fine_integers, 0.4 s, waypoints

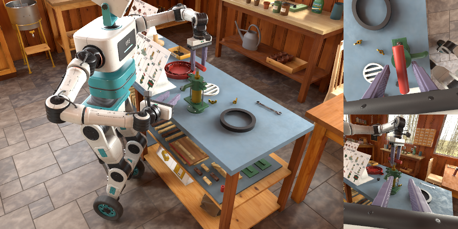R 444 -219 337, 16 98 -14, 99 -16 0, 40. L 464 193 281, 0 0 -100, -64 -77 0, 60. Base. Camera 770 -1264 1037, -24 77 -59, 96 30 -1
44372,-21875,33736,-14373,-12275,-12509,3990,46377,19289,28087,29499,-10716,-16,5978,0,0,0

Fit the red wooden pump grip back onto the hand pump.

44364,-21876,33736,-14381,-12270,-12519,3990,45031,19493,35307,29500,-10721,-19,5978,-2,-2,-3
